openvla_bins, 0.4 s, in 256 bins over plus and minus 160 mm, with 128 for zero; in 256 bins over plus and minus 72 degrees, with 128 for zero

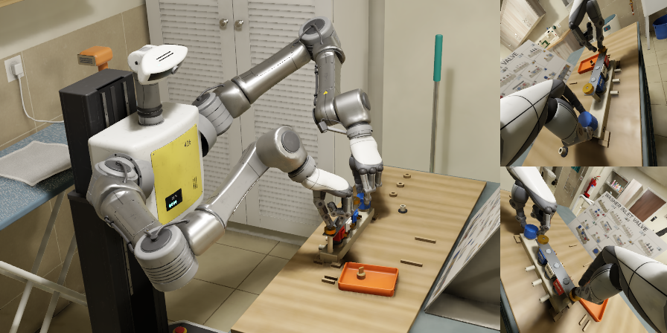R 190 125 1703, 9 90 42, 100 -9 -3, 0, tips 17 41 134, 18 60 135, 6 47 80, -11 43 72. L 285 75 1894, 7 92 40, -22 -37 90, 15, tips 15 -29 134, 16 -73 135, 7 -48 68, -11 -47 60. Base. Camera 954, -6 -91 -42

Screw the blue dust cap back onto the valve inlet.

129 128 128 128 128 128 0 128 128 128 128 128 128 128 128 128 128 128 128 128 128 128 130 171 148 0 127 129 129 128 127 128 128 128 128 128 128 128 128 128 128
